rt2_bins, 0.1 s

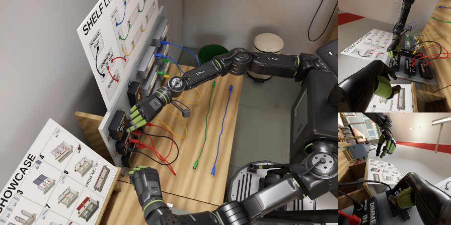R 671 230 293, 68 53 -50, -12 76 64, 0, tips 17 38 124, 15 60 126, 7 45 63, -10 43 55, -22 42 50. L 584 402 300, 70 -22 -68, -12 90 -42, 8, tips 15 -31 124, 15 -63 126, 6 -44 75, -10 -40 66, -21 -39 60. Base. Camera 364 675 1066, 20 -56 -80, -96 -28 -5

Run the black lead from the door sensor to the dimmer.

0 128 128 128 128 128 128 249 128 126 128 127 130 128 128 128 128 128 128 128 128 128 128 128 128 128 128 128 128 234 128 128 128 128 128 128 128 128 128 128 128 128 128 128 128 128 128 128
